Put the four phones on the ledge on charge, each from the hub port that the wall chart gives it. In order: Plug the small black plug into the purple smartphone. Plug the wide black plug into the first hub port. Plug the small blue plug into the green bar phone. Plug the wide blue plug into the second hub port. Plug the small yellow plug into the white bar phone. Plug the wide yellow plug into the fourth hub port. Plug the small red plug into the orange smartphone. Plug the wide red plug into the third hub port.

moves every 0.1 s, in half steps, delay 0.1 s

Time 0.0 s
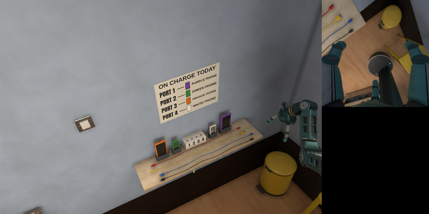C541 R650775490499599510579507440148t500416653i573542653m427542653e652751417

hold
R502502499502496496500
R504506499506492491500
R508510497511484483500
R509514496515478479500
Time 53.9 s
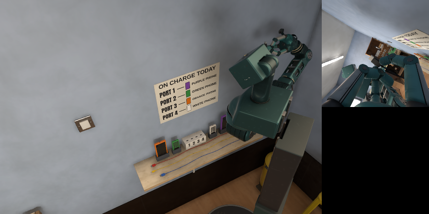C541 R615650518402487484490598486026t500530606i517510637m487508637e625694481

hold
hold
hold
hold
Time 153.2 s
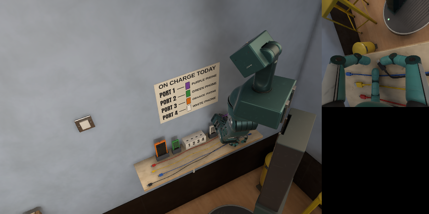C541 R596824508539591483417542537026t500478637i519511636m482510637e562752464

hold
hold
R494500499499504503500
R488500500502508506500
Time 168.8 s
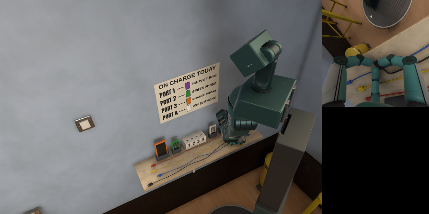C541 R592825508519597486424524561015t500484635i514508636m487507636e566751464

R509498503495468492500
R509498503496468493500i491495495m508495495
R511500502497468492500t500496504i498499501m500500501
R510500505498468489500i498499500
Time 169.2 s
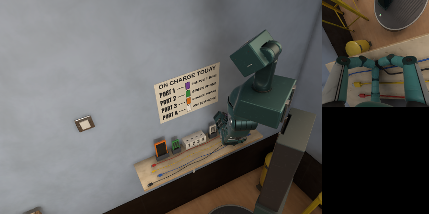C541 R594824508527595487414530541011t500490633i514508636m488507636e564753460

R509498503498468489500i498499500
R509500503498466489500i498499499
R509500503499466491500i497499499
R509500503499468491500
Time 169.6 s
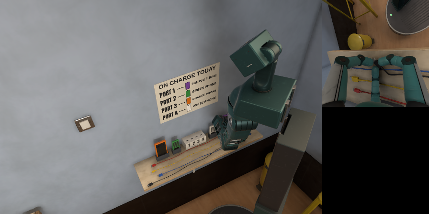C541 R596824509536593493409537518013t500486637i514508637m487507637e563756454

R511500502499468491500
R511498502500468493500i497498498
R510498501501468497500m501500499
R508500502502468499500
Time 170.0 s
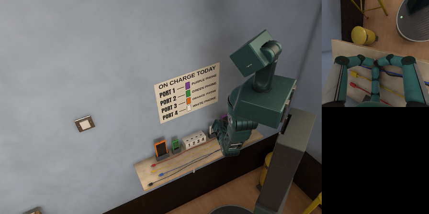C541 R598824510542591502409542496013t500486637i513508637m487508637e563759446

R509500503502470499500
R507500503500480500500
R503500501m502499499
Ri497498498
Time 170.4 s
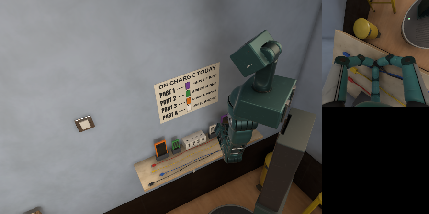C541 R600824511541591510412542478013t500486637i513507637m486508637e564761438

hold
Rm503498498
Ri497498497
hold
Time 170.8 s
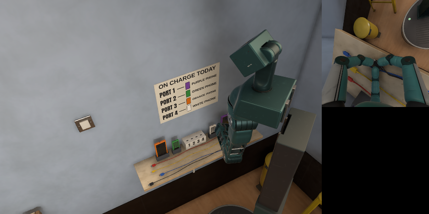C541 R600824511541591510412542478013t500486637i513507637m486508637e564761437

R503500498
R508498497m504498498
R512498497
R515498497
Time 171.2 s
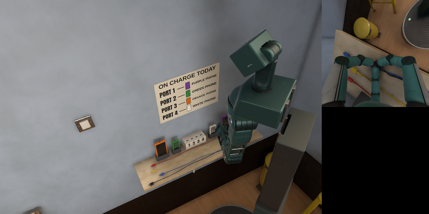C541 R601823511541591510412542478013t500486637i513507637m486508637e564761437

R512500497
R511502498m504498497
R506504498
R503504501m505497497
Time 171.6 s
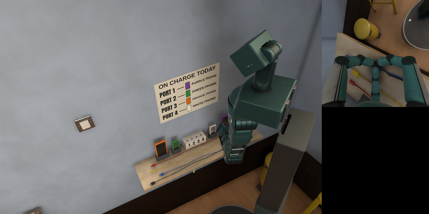C541 R604824510541591510412542478013t500486637i513508637m487508637e564761437

hold
R500502500
hold
Ri495497497
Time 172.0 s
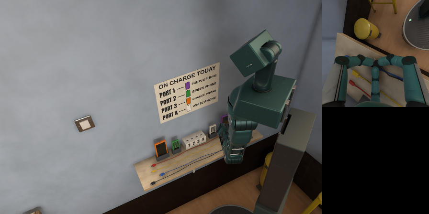C541 R604824510541591510412542478013t500486637i514508637m487507636e564761437

hold
hold
Rt500496500i499499497m500500499
Rm499500499
Ri499500497m499501499
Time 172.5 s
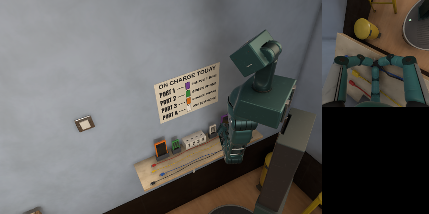C541 R604824510541591510412542478015t500483637i514508636m487507636e564761437

Ri500500498m498501500
Rm498501500
Ri501500500
Ri502501502m498501501
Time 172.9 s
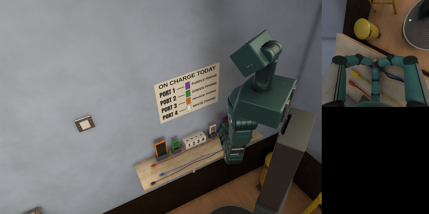C541 R604824510541591510412542478017t500482637i514508634m486508635e564761437

R500500500m497502501
Rm497502502
hold
hold
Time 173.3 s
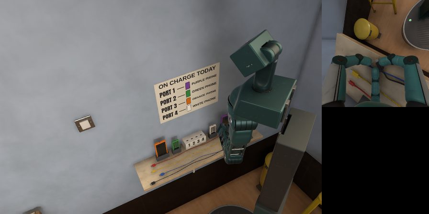C541 R604824510541591510412542478019t500482637i516509636m485509635e564761437

hold
R500500500500514500500m497502503
R501500497499528503500
R502500496499534506500
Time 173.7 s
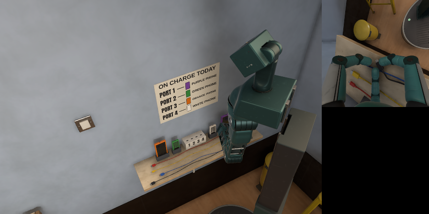C541 R604824510541591509411542481020t500482637i516509636m484509635e564761438

R503502498499534506500
R503502498499534506500
R503502498499532503500
R503502498499520503500
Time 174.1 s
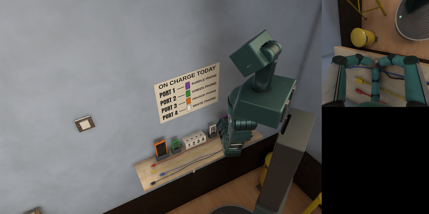C541 R604824509538592498408538506021t500482637i516509636m483510636e565759447

hold
hold
R501502497499512498500t500503500i498499501m501499502
R502500496499520498500t500501499i499500500m501499500
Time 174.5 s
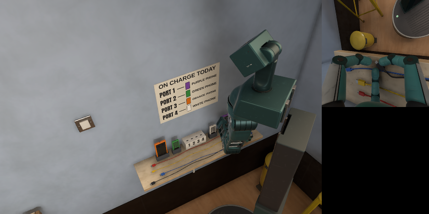C541 R604824509537593496408538512021t500482637i516509636m483510636e565758450

R501500497498516501500t500503498i496498498m504497498
R502502499t500502500i498499500m504498500
Rt500502499i497499498m503498498
Rt500504498i495497497m505497497
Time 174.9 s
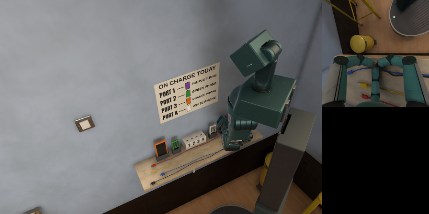C541 R604824508536593492410537521014t500485636i513508635m486508636e565756454

R500498500t500506496i491495494m508495494
R500496500t500505498i492495495
R499494503
R499494503t500495504i499500501m501499501
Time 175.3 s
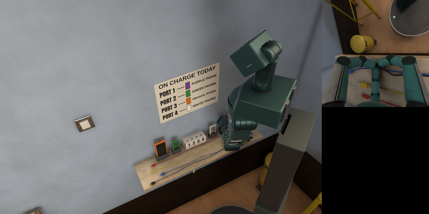C541 R604824508536593492410537521010t500491633i513508636m486508636e565756454

R498490504
R498490504
R499492503
R499494503
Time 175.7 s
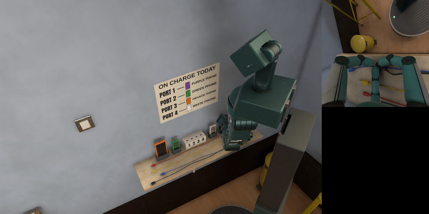C541 R604822509537593491410537521013t500486636i513508637m487508637e565756454

Rm502499499
hold
Ri498499499
hold
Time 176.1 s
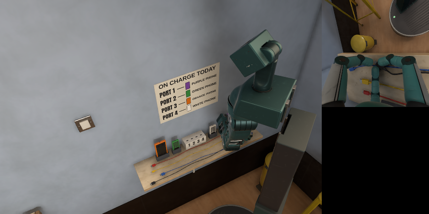C541 R604821509537593492410537521013t500485637i513508637m487508637e565756454

R498500501500498500500
R498500511500488500500
R493500522499478498500
R491498530499470498500i498499498m502499498
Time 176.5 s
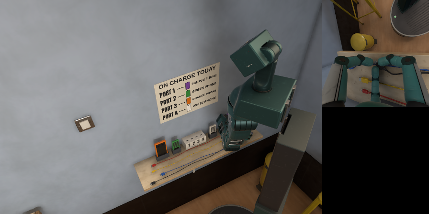C541 R604821510537593493409537518013t500485637i513508637m487508637e565756454

R490498533500466500500i497499498
R492500532500466500500
R491504527500468500500
R495510518500480500500
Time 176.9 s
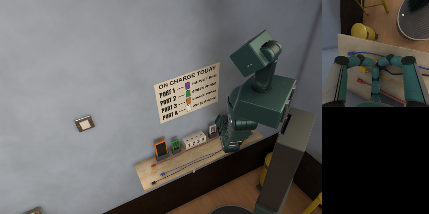C541 R602821518538592502408538493014t500485637i513508637m487508637e564757452

R498514508500492500500i497498498m503498498
R499510503
hold
hold
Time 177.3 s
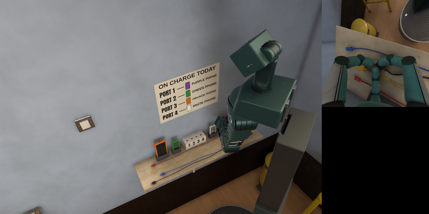C541 R601823519538592504408538487014t500485637i513508637m487508637e564757452

hold
Rt500494500i502501498m498501499
Ri504502498m496502499
Rt500495500i504503498m495503499
Ri504502501m496502500
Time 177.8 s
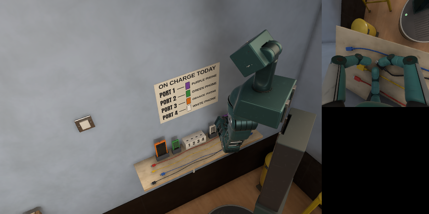C541 R601823519538592504408538487018t500481637i515508635m486508636e564757452

Rm498501501
hold
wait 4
R494502499501504497500
R489502498503508493500
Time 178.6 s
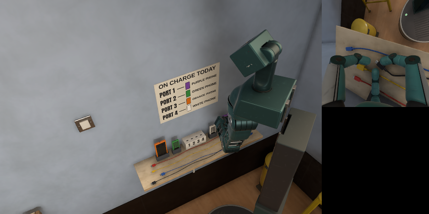C541 R601823519538592504408538488025t500479637i518510636m482511636e564757452

R486502497503510493500
R488502496501510494500
R492502498
R497502499
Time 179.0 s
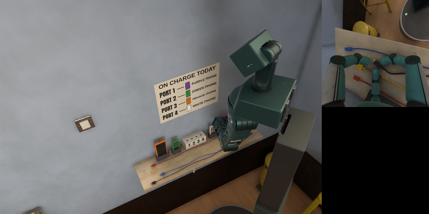C541 R599824519542591503410542494025t500479637i518510636m482510636e562756454

hold
hold
R500502500t500506500i496498501m504498500
R500504500
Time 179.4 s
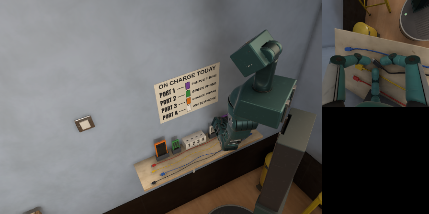C541 R599824519542591502410542495025t500479637i518510636m482510636e562756454

Rt500505500i496498500m504498500
Rt500504500i495497499m504498500
Rt500504500i495497499m504498500
Rt500504500i495497500m504498500
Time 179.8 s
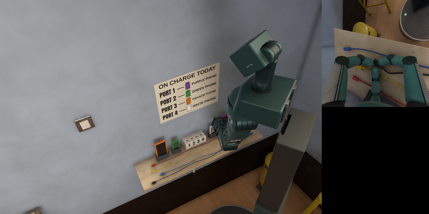C541 R598824518542591502410542495013t500486637i514508637m487508636e562756455

Rt500504500i500500499m500500499
Rt500505500i500500499m500500499
Rt500505500
Rt500505500
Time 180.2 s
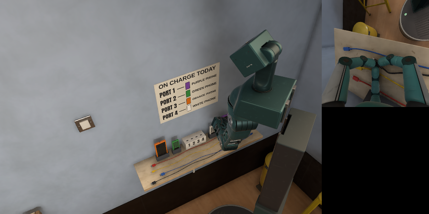C541 R598824519542591502410542494009t500492637i514508637m487508636e562756455

Rt500505500
Rt500505500
Rt500503497i495497497m504498497
Rt500508493i487493491m512493491
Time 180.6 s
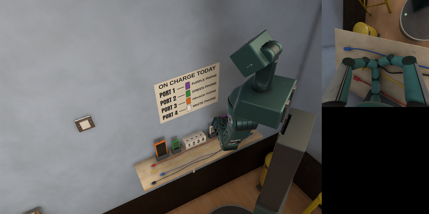C541 R599824519542591502410542495006t500497636i514508637m487507636e562756455

Rt500512489i480489484m519489484
Rt500511491i479488482m521488483
Rt500507495
Rt500502500i478487482m522488482
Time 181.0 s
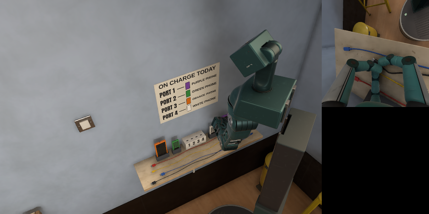C541 R599824519542591502410542495010t500509626i514508637m487507636e562756455

Rt500501501i477487481
Rm522487481
Rt500513490
Rt500514486i485491489m515492489
Rt500513486
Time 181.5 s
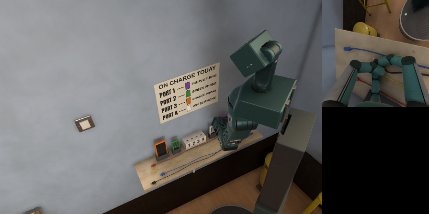C541 R598824519542591502410542495015t500518621i514508637m487507637e562756455

Rt500509488
hold
hold
Rt500501499i490494493m510494493
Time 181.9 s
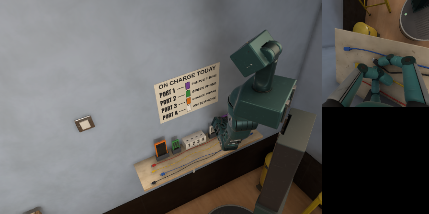C541 R598824519542591502410542495023t500529607i514508637m487507637e562756455

hold
hold
hold
R499490498
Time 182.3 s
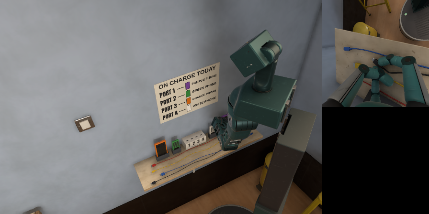C541 R598824519542591502410542495023t500530606i514508637m487507637e562756455

R498474497502502499500
R495450496t500499498
R494432494501502502500
R492424498512508511500
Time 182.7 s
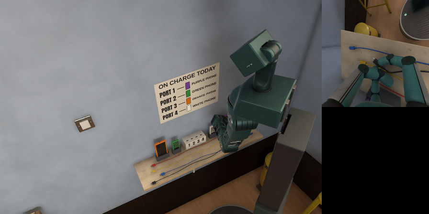C541 R598818518543590503410543496023t500530606i514508638m488507637e562757452

R493428504523516521500t500500501
R494440509529522526500
R494452513531522530500t500500502
R494460513531522530500
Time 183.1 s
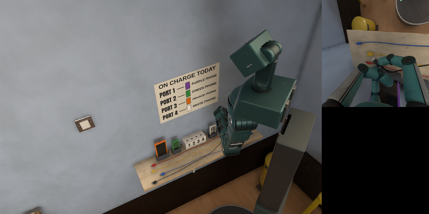C541 R596802520529595515405527513023t500529606i514508638m488507637e563759448

R493462512531522530500
R492464513531522533500
R489466517531522533500
R489464517531520533500
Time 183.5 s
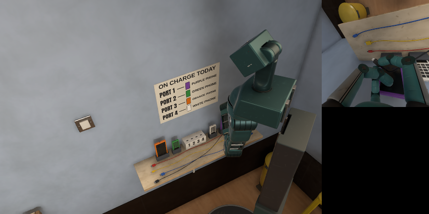C541 R594795522513594531404503529023t500529606i514508638m488507637e566759446

R488464515531520533500
R488464515530520535500
R485462514528520536500
R485460514527518537500
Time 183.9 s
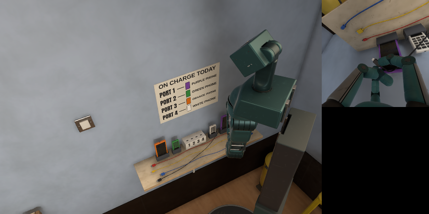C541 R591788526497586551413473541023t500529606i514508638m488507637e568760444

R484460513527516537500
R483460514525516539500
R482460512524516541500
R482460512523516542500
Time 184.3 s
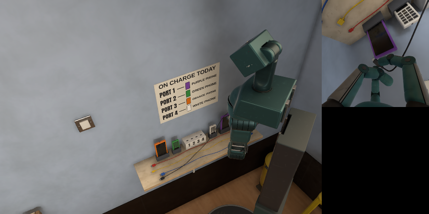C541 R586778530481570569433439543023t500529607i514508638m488507637e570760443

R479464511521514544500
R477470513517512541500
R478480514515510541500
R480500518511510538500
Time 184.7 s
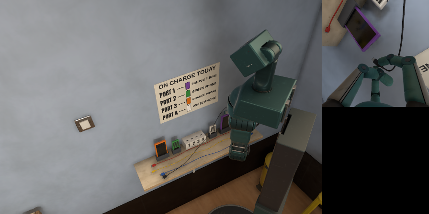C541 R582771533472553580456419539023t500529606i514508638m488507637e572760441

R480520520506508532500
R483532518506504520500
R488538515
R495536510
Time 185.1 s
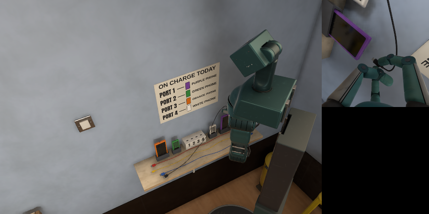C541 R578773537466541584478409536023t500529607i514508638m488507637e572761439

R499526506
R499514503
hold
hold
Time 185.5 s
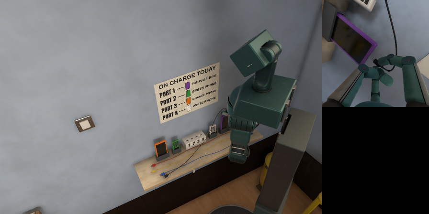C541 R577779539465541585479409535023t500529606i514508638m488507637e571761438

hold
hold
hold
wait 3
R501500497493496497500
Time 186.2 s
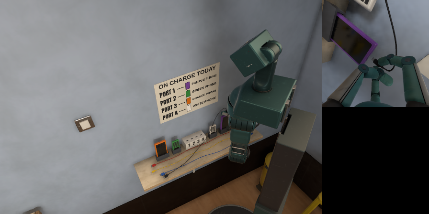C541 R577779539465541585478409535023t500529607i514508638m488507637e571761438

R504502495488494496500
hold
R502504499
R500504500498500501500
